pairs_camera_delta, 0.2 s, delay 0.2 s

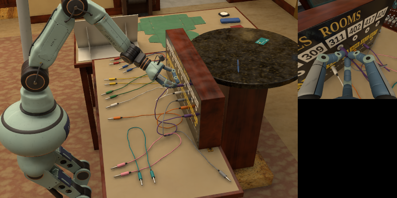R 120 -69 1621, 82 57 -3, -56 81 -18, 7, tips 0 -15 147, 9 5 145, -8 6 145. Base. Camera 1085, -4 -81 -58

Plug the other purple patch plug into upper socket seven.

position x=+16 y=-2 z=+2 rotation rx=+0.0 ry=+0.0 rz=-0.3 grip=-7 thumb thumb_x=+0 thumb_y=+0 thumb_z=+0 index index_x=-14 index_y=-6 index_z=-8 middle middle_x=+15 middle_y=-7 middle_z=-9 | base forward=+0 left=+0 turn_left=+0.0
